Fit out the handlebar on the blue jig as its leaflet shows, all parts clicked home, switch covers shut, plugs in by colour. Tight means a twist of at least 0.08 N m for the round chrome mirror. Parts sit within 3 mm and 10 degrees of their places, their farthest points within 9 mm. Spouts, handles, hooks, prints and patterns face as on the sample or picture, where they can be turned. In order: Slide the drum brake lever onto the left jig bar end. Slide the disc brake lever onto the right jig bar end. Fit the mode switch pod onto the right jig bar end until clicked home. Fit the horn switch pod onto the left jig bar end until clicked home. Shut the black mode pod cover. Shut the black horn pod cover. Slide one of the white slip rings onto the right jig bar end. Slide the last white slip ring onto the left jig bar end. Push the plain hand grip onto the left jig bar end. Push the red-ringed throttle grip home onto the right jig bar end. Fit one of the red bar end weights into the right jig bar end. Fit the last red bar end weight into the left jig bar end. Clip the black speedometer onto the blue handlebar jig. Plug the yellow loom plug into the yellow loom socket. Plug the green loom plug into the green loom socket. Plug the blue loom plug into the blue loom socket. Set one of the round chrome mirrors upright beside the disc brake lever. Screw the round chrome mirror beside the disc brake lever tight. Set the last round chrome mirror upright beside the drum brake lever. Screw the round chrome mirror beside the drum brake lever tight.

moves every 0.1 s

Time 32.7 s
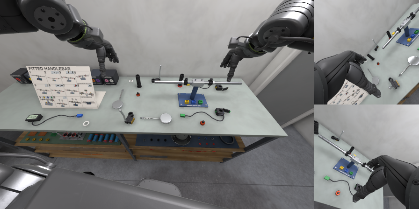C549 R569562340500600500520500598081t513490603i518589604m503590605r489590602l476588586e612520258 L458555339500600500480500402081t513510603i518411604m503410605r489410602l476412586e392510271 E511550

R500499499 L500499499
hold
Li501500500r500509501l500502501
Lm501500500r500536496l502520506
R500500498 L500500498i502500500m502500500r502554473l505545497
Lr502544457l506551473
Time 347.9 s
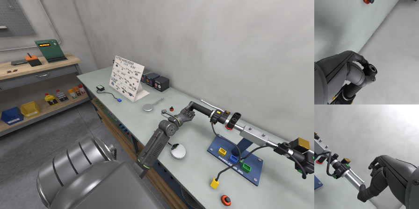C540 R628581257532577555538436567032t512509591i513569591m505536562r492534555l482532550e596545144 L552600362566437541454423456025t517480604i519442605m510442605r492464547l482465543e469635279 E543540

L507499490m494523489
L508499489
L509499488t501458477m494521490
L509499488
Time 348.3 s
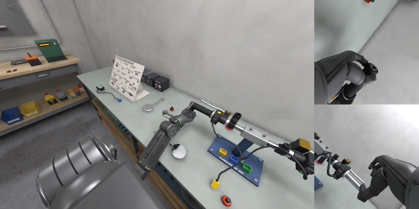C540 R628581257532577555538436567032t512509591i513569591m505536562r492534555l482532550e597545143 L553600361565437541454423455025t519480604i520442605m511441605r492464547l482465543e471635277 E543540

L500499497
L500499498500501500500
hold
hold
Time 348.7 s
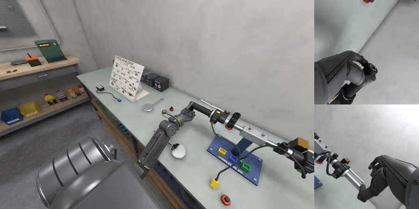C540 R628581257532577555538436567032t512509591i513569591m505536562r492534555l482532550e596545144 L552600362566437541454423455025t518479604i519442605m510441605r492464547l482465543e470635279 E543540

hold
hold
L500499498500500500500
hold
hold
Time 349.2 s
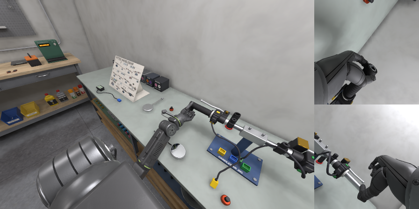C540 R628581257532577555538436567032t512509591i513569591m505536562r492534555l482532550e596545144 L552600363566437541454423455025t517479604i519442605m510441605r492464547l482465543e470635279 E543540

hold
L499499499
hold
hold
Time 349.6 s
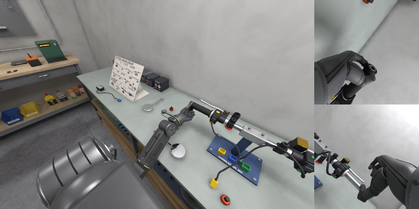C539 R628581257531577556538436567032t512509591i513569591m505536562r492534555l482532550e596545144 L552599363566437541454423455025t517479604i519442605m509441605r492464547l482465543e469635279 E543540

hold
hold
L499499499
Lt504459477m495522490
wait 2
Lt502471488i500516495m497515494
Lt500493498i500504499m500504499
Lt500501500i500499500m501500500
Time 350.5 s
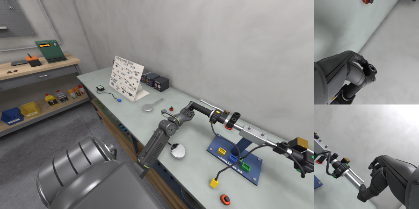C539 R628581257531577556538436567032t512509591i513569591m505536562r492534555l482532550e596545145 L551600363566437541454423455027t517481604i519441605m508440605r492464547l482465543e469635280 E543540

Lt500501500i499499500m501499500
Lt500501500i500498500m501499500
Lt500502500i500498500m501498500
Lt499507500i500493500m500494500r500500501l500500501
Lt498511500i500489500m499490500r500503503l500501503
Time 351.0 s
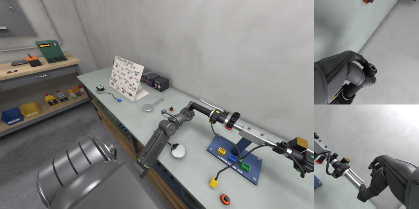C539 R628581257531577556538436567032t512509591i513569591m505536562r492534555l482532550e596545145 L551599363566437541454423455035t517484604i519437605m509436605r492464547l482465543e469635280 E543540

Lt497509500i501492500m498493500r500501504
Lt497504500r500502504l501501504
Lm498500500r500500505l501501503
Ll501501503
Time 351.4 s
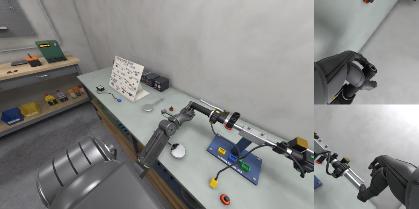C539 R628582257531577556538436567032t512509591i513569591m505536562r492534555l482532550e596546145 L551599363566437541454423455050t513492604i520429605m506429605r492466552l482467548e469635280 E543540

Lm499500500
Lr500500502
Ll500500501
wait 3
L496503498
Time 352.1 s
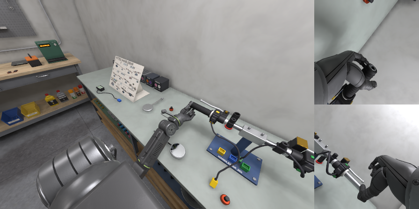C539 R628582257531577556538436567032t512509591i513569591m505536562r492534555l482532550e596546145 L551599363566437541454423455050t513492604i520429605m505430605r492466556l482467550e469635280 E543540

L489511490499501500500
L482519483
L478522481
L480519485
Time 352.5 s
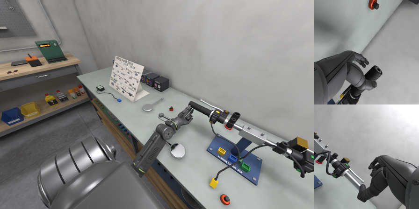C539 R628582257531577556538436567032t512509591i513569591m505536562r492534555l482532550e596545145 L547604359566437541454423456050t513492604i520429605m505430605r492466556l482467550e462636276 E543540

L486513491
hold
hold
hold
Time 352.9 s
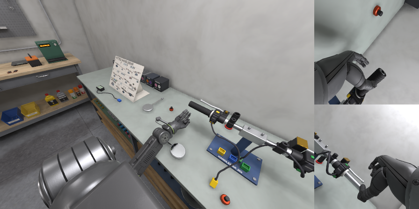C539 R628582257531577556538436567032t512509591i513569591m505536562r492534555l482532550e596546145 L544608357566437541454423456050t513492604i520429605m505430605r492466556l482467550e457636274 E543540

hold
L487493511503499503500t499501500m500499500
L475487523506497507500i500499500
L462479534509496510500e475493530
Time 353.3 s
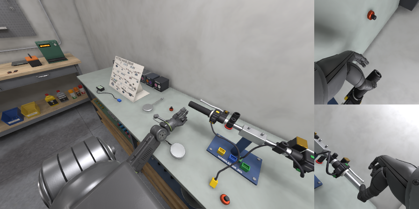C539 R628582257531577556538436567032t512509591i513569591m505536562r492534555l482532550e596546145 L540605361568439539458423452051t512493604i520429605m505429605r492466556l482467550e455635277 E543540

L456475539510495512500e469489536
L453469540510495512500
L453465538511495512500
L454460535511494511500
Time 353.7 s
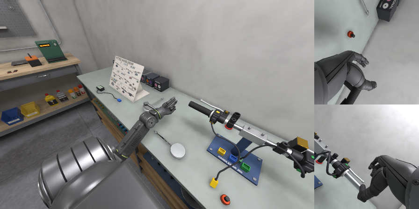C539 R628581257531577556538436567032t512509591i513569591m505536562r492534555l482532550e596546145 L525596375575444536472424441052t512493604i520428605m505429605r492466556l482467550e444631289 E543540

L455456532512494511500
L457452528512494511500
L458449524512495511500e468472530
L459447519512495510500e468470528
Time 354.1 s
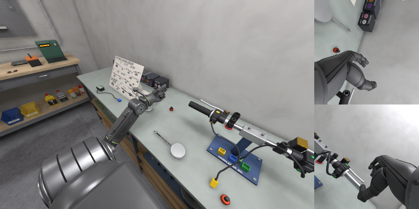C539 R628581257531577556538436567032t512509591i513569591m505536562r492534555l482532550e596546145 L511580384579449533485431429052t512493604i520428605m505429605r492466556l482467550e434623300 E543540

L461444515512495510500e469468525
L463443511512495510500e473469522
L466443507512495509500e476469520
L471449504511496508500
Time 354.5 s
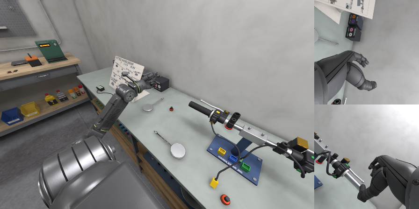C539 R628581257531577556538436567032t512509591i513569591m505536562r492534555l482532550e596546145 L499562388583454531497440420052t512493604i520428605m505429605r492466556l482467550e424612308 E543540

L477459502509497506500
L485473500
hold
L497495499501499500500
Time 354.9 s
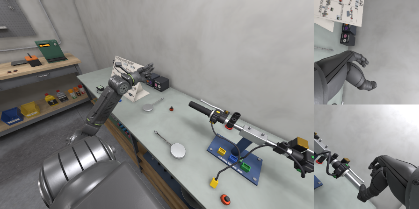C539 R628581257531577556538436567032t512509591i513569591m505536562r492534555l482532550e596546145 L495553389585456530501445416052t512493604i520428605m505429605r492466556l482467550e420606311 E543540

hold
hold
hold
B499500498
B498502493
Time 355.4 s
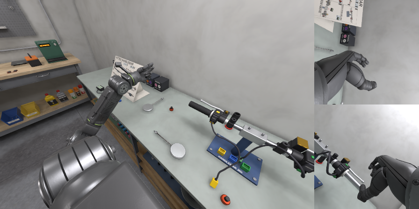C539 R628581257531577556538436567032t512509591i513569591m505536562r492534555l482532550e596545145 L495553389584456530501445416052t512493604i520428605m505429605r492466556l482467550e420606311 E543540

B496505485
B493508477
B490511470
B488514462
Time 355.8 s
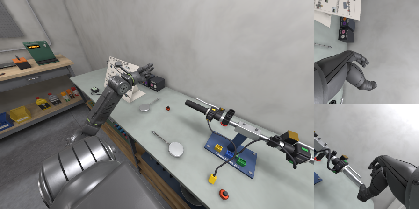C539 R628581257531577556538436567032t512509591i513569591m505536562r492534555l482532550e595545145 L494553389584456530501445416052t512493604i520428605m505429605r492466556l482467550e420606311 E543540

B486516455
B484518449
B482520443
B481523437
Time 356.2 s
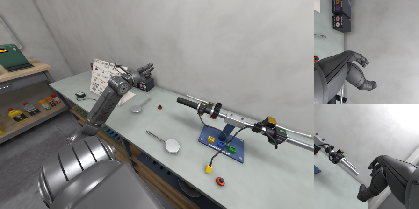C539 R628581257531577556538436567032t512509591i513569591m505536562r492534555l482532550e596545145 L494553389584456530501445416052t512493604i520428605m505429605r492466556l482467550e420606311 E543540

B480525431
B478526427
B477527423
B476529421
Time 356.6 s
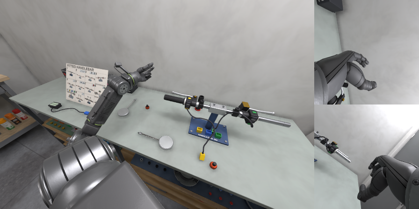C539 R628581257531577556538436567032t512509591i513569591m505536562r492534555l482532550e596545145 L495553389584456530501445416052t512493604i520428605m505429605r492466556l482467550e420606311 E543540

B476530418
B475531416
B475531415
B475531415
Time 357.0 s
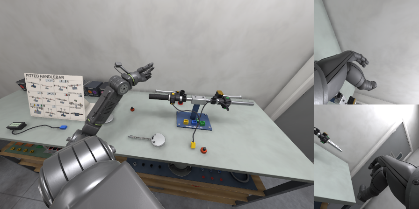C539 R628581257531577556538436567032t512509591i513569591m505536562r492534555l482532550e596546145 L495553389584456530501445416052t512493604i520428605m505429605r492466556l482467550e421606311 E543540

B476530416
B476530417
B476529419
B477529422
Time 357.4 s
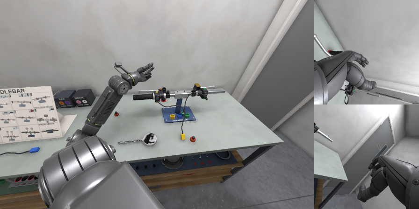C539 R628581257531577556538436567032t512509591i513569591m505536562r492534555l482532550e596546145 L495553389584456530501445416052t512493604i520428605m505429605r492466556l482467550e420606311 E543540

B478527426
B479525430
B480523435
B482522440
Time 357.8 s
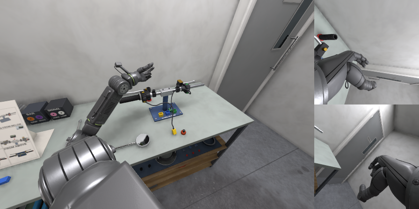C539 R628581257531577556538436567032t512509591i513569591m505536562r492534555l482532550e596546145 L495553389584456530501445416052t512493604i520428605m505429605r492466556l482467550e421606311 E543540

B483520446
B485517452
B487514459
B490512466
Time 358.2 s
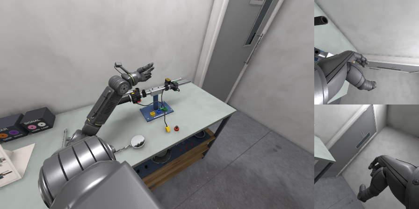C539 R628581257532577556538436567032t512509591i513569591m505536562r492534555l482532550e597546145 L495553389584456530501445416052t512493604i520428605m505429605r492466556l482467550e421606311 E543540

B492509474
B494506481
B497503489
hold
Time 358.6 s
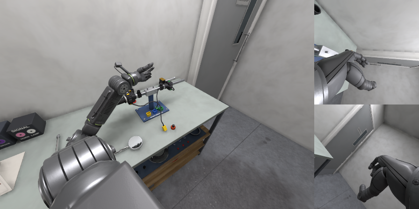C539 R628581257532577556538436567032t512509591i513569591m505536562r492534555l482532550e596546145 L495553389584456530501445416052t512493604i520428605m505429605r492466556l482467550e421606311 E543540

hold
hold
hold
hold
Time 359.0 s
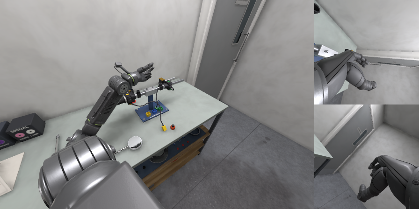C539 R628581257531577556538436567032t512509591i513569591m505536562r492534555l482532550e596546145 L495553389584456530501445416052t512493604i520428605m505429605r492466556l482467550e420606311 E543540

L485505506497498504500
L472511514493496508500
L458518522491494512500
L451521525490493513500
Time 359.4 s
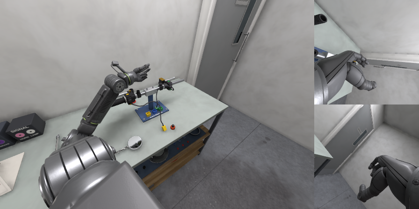C539 R628581257531577556538436567032t512509591i513569591m505536562r492534555l482532550e596546145 L488556393586464535508441420052t512493604i520428605m505429605r492466556l482467550e417604310 E543540

L446525525492494512500e482487491
L445527524494495511500
L444528522498496510500
L444529520501497509500
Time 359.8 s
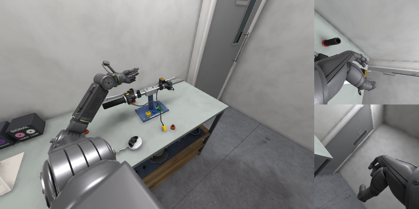C539 R628581257531577556538436567032t512509591i513569591m505536562r492534555l482532550e596545145 L470566402588479543521437425052t512493604i520428605m505429605r492466556l482467550e412600307 E543540

L443531518503498507500
L443532517504498506500
L443532516505498506500
L444532516506499507500
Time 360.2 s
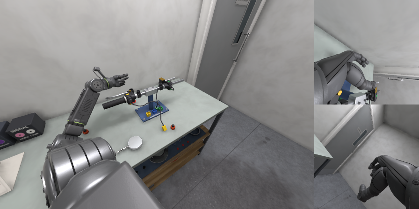C539 R628581257531577556538436567032t512509591i513569591m505536562r492534555l482532550e596545145 L451577409589484543527442423052t512493604i520428605m505429605r492466556l482467550e411603303 E543540

L445533517507499507500
L447535517509499507500
L455537518513499507500
L465538518517499508500
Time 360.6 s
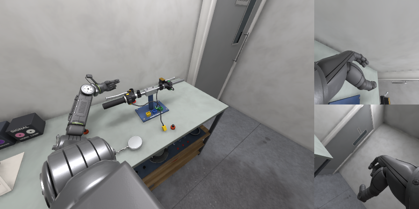C539 R628581257531577556538436567032t512509591i513569591m505536562r492534555l482532550e596545145 L434588415590486542531453418052t512493604i520428605m505429605r492466556l482467550e415605306 E543540

L480536517520499508500
L492533516522499508500
L503531513522499507500
L511529511522499507500
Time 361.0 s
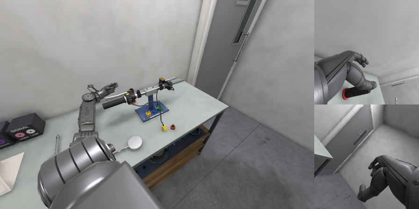C539 R628581257532577556538436567032t512509591i513569591m505536562r492534555l482532550e596545145 L429600420591484539535476409052t512493604i520428605m505429605r492466556l482467550e425609313 E543540

L519530507519499506500
L524529503516499506500
L527526498511499505500
L526521495507499504500
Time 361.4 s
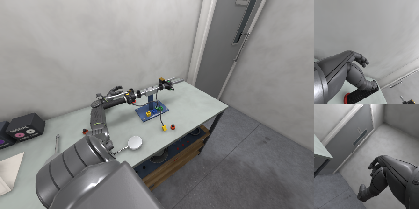C539 R628581257532577555538436567032t512509591i513569591m505536562r492534555l482532550e596545145 L436610422591482536536497407052t512493604i520428605m505429605r492466556l482467550e435611317 E543540

L519513495
hold
hold
L500500499
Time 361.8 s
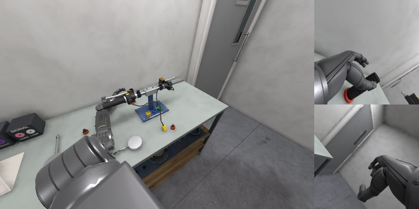C539 R628581257532577556538436567032t512509591i513569591m505536562r492534555l482532550e596545145 L441614421592483536537500407052t512493604i520428605m505429605r492466556l482467550e439614316 E543540

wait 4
L500499499
hold
hold
L508501502
L516502505
L521503506
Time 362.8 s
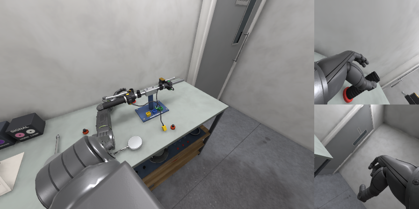C539 R628581257532577556538436567032t512509591i513569591m505536562r492534555l482532550e596545145 L443614422592483536537500407052t512493604i520428605m505429605r492466556l482467550e440615316 E543540

L521502507
L520501506
L517499506
L511499504
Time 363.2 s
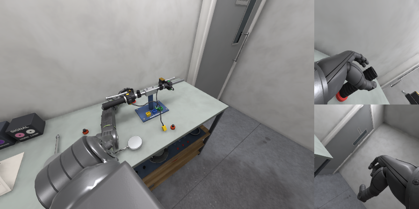C539 R628581257531577556538436567032t512509591i513569591m505536562r492534555l482532550e596545145 L450615424592483536537500407052t512493604i520428605m505429605r492466556l482467550e444615318 E543540

hold
L502499500
Lt500496500i500503500m500503500
Lt500494500i500505500m500505500
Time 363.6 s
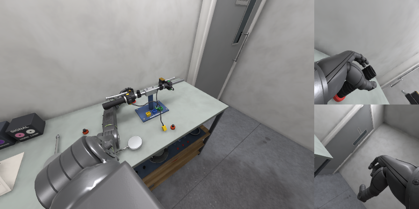C539 R628581257531577556538436567032t512509591i513569591m505536562r492534555l482532550e596545145 L451615425592483536537500407051t512492604i520429605m505429605r492466556l482467550e444615318 E543540

Li500505500m500505500
Lt500495500i500505500m500505500
Lt500496500i500505500m500505500
Lt500496500i500505500m500505500
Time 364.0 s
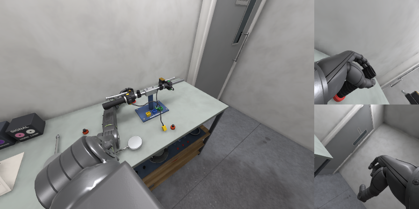C539 R628581257532577556538436567032t512509591i513569591m505536562r492534555l482532550e596545145 L451615425592483536537500407037t512486604i520436605m505436605r492466556l482467550e444615318 E543540

Lt500496500i500505500m500505500
Lt500496500i500505500m500505500
Li500505500m500505500
Lt501500500i500501500m500501500
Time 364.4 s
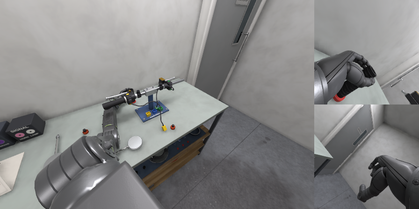C539 R628581257531577556538436567032t512509591i513569591m505536562r492534555l482532550e596545145 L451615425592483536537500407030t512483604i520441606m505441606r492466556l482467550e445615318 E543540

Lt501487498i499505499m500505498r500500499l500500499
Lt502475493i499511497m499511496r500500497l500500498
Lt503468488i498515495m499515493l501500498
Li498516495l501500498
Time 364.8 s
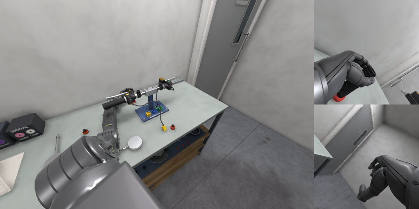C539 R628581257531577556538436567032t512509591i513569591m505536562r492534555l482532550e596545145 L451615425592483536537500407027t513480604i520441605m505441605r492466553l482467548e444615318 E543540

Lt503469488i498518495m500517493r500500498l501500498
Lr500500498
Lr500500498l500500498
hold
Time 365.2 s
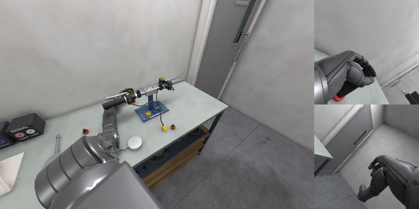C539 R628581257531577556538436567032t512509591i513569591m505536562r492534555l482532550e596545145 L451615425592483536537500407026t513481604i520442606m506442605r492466551l483467546e445615318 E543540

Lr500500498l500500498
L499494499
L499486499t503468487r500500498l500499498
L499478499
L500474498
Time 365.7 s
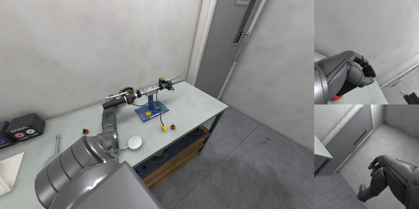C539 R628581257531577556538436567032t512509591i513569591m505536562r492534555l482532550e596545144 L451612425592483536537500407026t512481604i520442606m506442605r492466549l482466544e444615317 E543540

L500478498r499499499l500499499e492499496
L500486499
hold
hold
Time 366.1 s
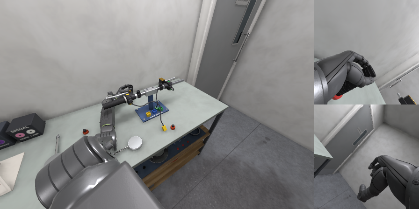C539 R628581257531577556538436567032t512509591i513569591m505536562r492534555l482532550e596546145 L451606425592483536537500407026t512481604i520442606m506442605r491465548l482466543e442615316 E543540

Lt505468487i498517494r500499499l500499500
hold
L498498498
L491494494503502505500
